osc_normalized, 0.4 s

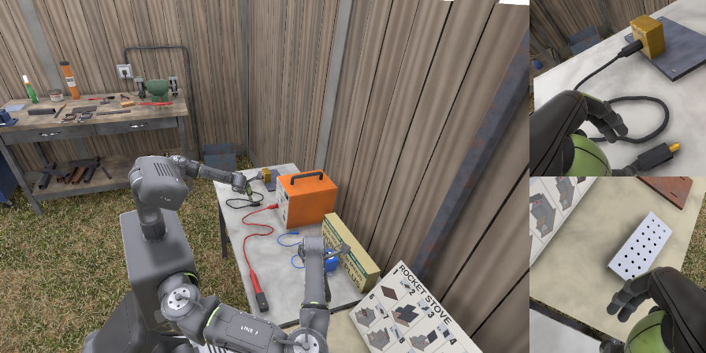R 451 -262 191, 17 35 -92, -21 -90 -38, 27, tips 14 25 124, 24 68 126, 6 67 125, -10 40 66, -22 39 59. L 542 453 72, 28 -8 -96, -28 -96 0, 33, tips 15 -23 125, 24 -71 125, 7 -71 125, -10 -40 66, -21 -40 59. Base. Camera 15 -667 1047, 40 73 -56, 89 -46 3

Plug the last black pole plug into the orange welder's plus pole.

[0.000, -0.002, 0.000, 0.000, 0.000, 0.000, 0.43, 0.000, 0.000, 0.000, 0.000, 0.000, 0.000, 0.000, 0.000, 0.000, 0.000, 0.000, 0.000, 0.000, 0.000, 0.000, 0.133, -0.061, -0.239, -0.019, -0.002, 0.030, 0.31, 0.000, 0.000, 0.000, 0.000, 0.000, 0.000, 0.000, 0.000, 0.000, 0.000, 0.000, 0.000, 0.000, 0.000, 0.000, 0.000, 0.000, 0.000]
